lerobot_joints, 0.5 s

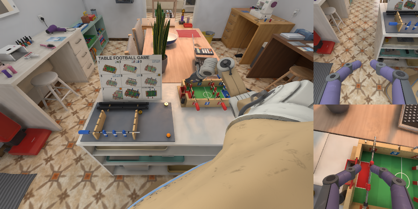R joints 15 44 26 73 -57 -54 152, 440 -662 130, 50 -30 -81, -52 -85 0, 17, tips 0 -17 146, 0 17 146. L joints -23 74 17 117 -42 -1 158, 407 381 208, 63 -44 -64, -57 -82 0, 17, tips 0 17 146, 0 -17 146. Torso joints 529. Base. Head -40 48. Camera 78 -51 647, 51 -43 -74, -64 -77 0
{"right_j1.pos": 15.0, "right_j2.pos": 44.3, "right_j3.pos": 26.4, "right_j4.pos": 73.2, "right_j5.pos": -57.5, "right_j6.pos": -53.7, "right_j7.pos": 152.1, "right_grip.pos": 14, "right_thumb_x.pos": 0.0, "right_thumb_y.pos": -17.4, "right_thumb_z.pos": 145.8, "right_index_x.pos": 0.0, "right_index_y.pos": 16.7, "right_index_z.pos": 146.3, "left_j1.pos": -23.1, "left_j2.pos": 73.8, "left_j3.pos": 17.1, "left_j4.pos": 116.9, "left_j5.pos": -41.8, "left_j6.pos": -0.5, "left_j7.pos": 158.5, "left_grip.pos": 14, "left_thumb_x.pos": 0.0, "left_thumb_y.pos": 17.1, "left_thumb_z.pos": 145.9, "left_index_x.pos": 0.0, "left_index_y.pos": -16.6, "left_index_z.pos": 146.4, "t1.pos": 528.9, "forward.pos": 0.0, "left.pos": 0.0, "turn_left.pos": 0.0, "pan.pos": -40.1, "tilt.pos": 48.0}

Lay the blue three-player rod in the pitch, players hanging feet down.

{"right_j1.pos": 8.5, "right_j2.pos": 35.1, "right_j3.pos": 25.9, "right_j4.pos": 93.5, "right_j5.pos": -66.0, "right_j6.pos": -53.8, "right_j7.pos": 154.7, "right_grip.pos": 14, "right_thumb_x.pos": 0.0, "right_thumb_y.pos": -17.6, "right_thumb_z.pos": 145.8, "right_index_x.pos": 0.0, "right_index_y.pos": 16.2, "right_index_z.pos": 146.2, "left_j1.pos": -23.1, "left_j2.pos": 73.8, "left_j3.pos": 16.9, "left_j4.pos": 116.8, "left_j5.pos": -41.7, "left_j6.pos": -0.5, "left_j7.pos": 158.4, "left_grip.pos": 14, "left_thumb_x.pos": 0.0, "left_thumb_y.pos": 17.3, "left_thumb_z.pos": 145.9, "left_index_x.pos": 0.0, "left_index_y.pos": -16.8, "left_index_z.pos": 146.5, "t1.pos": 529.5, "forward.pos": 0.1, "left.pos": 0.1, "turn_left.pos": 0.0, "pan.pos": -40.0, "tilt.pos": 48.0}
